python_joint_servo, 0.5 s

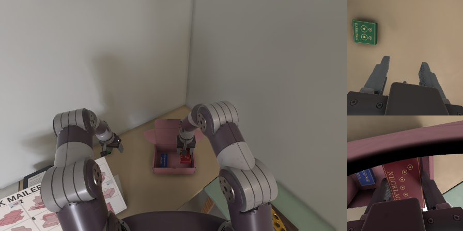R joints -17 37 20 90 0 32 16, 467 -60 115, 0 0 -100, 2 -100 0, 56. L joints 21 37 32 76 8 29 -35, 497 343 89, 12 -3 -99, -11 -99 2, 56. Torso joints 743. Base. Camera 26 2 824, 72 0 -69, 1 -100 0
right.servo_j([-0.305, 0.651, 0.352, 1.568, 0.005, 0.564, 0.285])
right.gripper.move(0.056)
left.servo_j([0.374, 0.654, 0.557, 1.332, 0.147, 0.501, -0.606])
left.gripper.move(0.056)
torso.move(0.743)
base.move(0.000, 0.000, 0.000)

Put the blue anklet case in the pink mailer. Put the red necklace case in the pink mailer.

right.servo_j([-0.304, 0.649, 0.353, 1.571, 0.005, 0.564, 0.284])
right.gripper.move(0.046)
left.servo_j([0.500, 0.926, 0.415, 1.023, 0.169, 0.649, -0.766])
